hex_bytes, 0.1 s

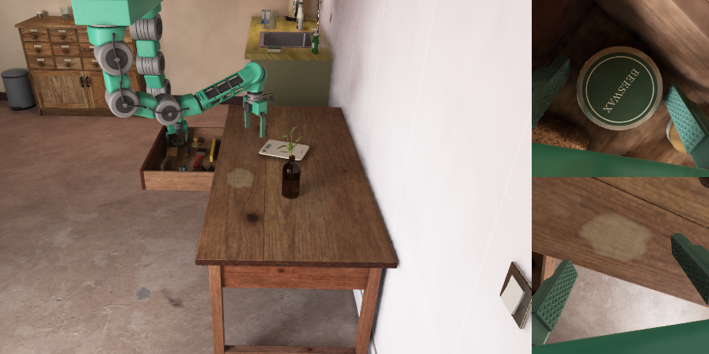R -35 789 1804, 0 100 2, 58 2 -82, 104. L -514 1178 2506, -15 94 31, 91 0 42, 104. Base. Camera 1753, 1 49 87, 100 -1 0

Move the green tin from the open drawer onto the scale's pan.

80080080080080080000080080280D800800800000800800800
